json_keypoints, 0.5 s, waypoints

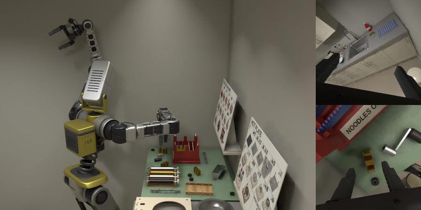R 487 -99 940, -1 1 -100, -96 -28 1, 52. L -21 277 1624, -78 47 -42, 59 31 -75, 110. Base. Camera -906 -1544 1806, 65 70 -29, 73 -68 -1
{"right": {"points": [488.3, -100.2, 1060.2, 521.6, -89.0, 939.9, 452.2, -109.6, 940.5]}, "left": {"points": [72.7, 221.0, 1674.6, 17.2, 297.1, 1575.9, -59.1, 256.6, 1673.0]}, "base": [0.0, 0.0, 0.000]}

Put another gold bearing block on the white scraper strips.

{"right": {"points": [486.5, -98.6, 1051.6, 511.7, -90.8, 931.4, 459.4, -106.3, 931.8]}, "base": [-0.1, 0.0, 0.000]}
